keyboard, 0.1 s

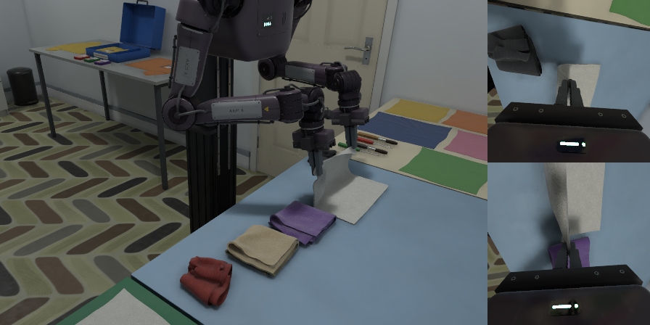R 221 526 1011, 18 97 -14, 76 -23 -61, 4. L 370 527 1206, 18 97 -14, 77 -23 -59, 5. Base. Camera 1425, 1 45 90, 100 -2 0

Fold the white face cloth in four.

R> d9 f5 s7 i1 j1 z2 L> d9 f6 s7 i1 j1 z2
